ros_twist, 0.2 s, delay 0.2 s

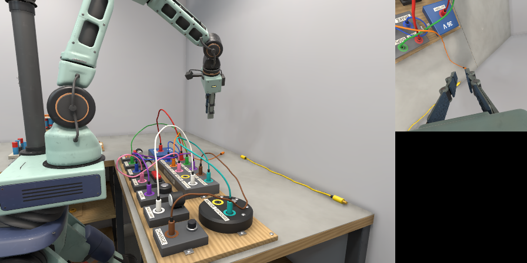R 525 180 225, 24 50 -83, 17 82 55, 26. Base. Camera 86 -690 309, 40 90 -17, 92 -40 1

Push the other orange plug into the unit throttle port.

twist: {linear: {x: 0.097, y: 0.107, z: -0.055}, angular: {x: 0.66, y: 0.51, z: -1.51}}
gripper: {position: 0.026}
cmd_vel: {linear: {x: 0.000, y: 0.000}, angular: {z: 0.00}}
